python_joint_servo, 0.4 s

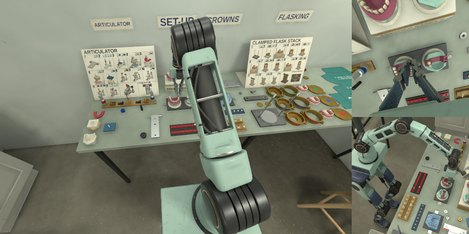R joints -11 52 -13 71 12 58 -3, 647 39 83, 0 -1 -100, 1 -100 1, 9. Torso joints 395. Base. Camera -5 126 674, 61 -7 -79, -11 -99 0
arm.servo_j([-0.197, 0.904, -0.229, 1.235, 0.201, 1.021, -0.061])
arm.gripper.move(0.009)
torso.move(0.395)
base.move(0.000, 0.000, 0.000)

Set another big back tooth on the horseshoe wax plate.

arm.servo_j([-0.294, 0.946, -0.294, 1.214, 0.122, 1.019, 0.040])
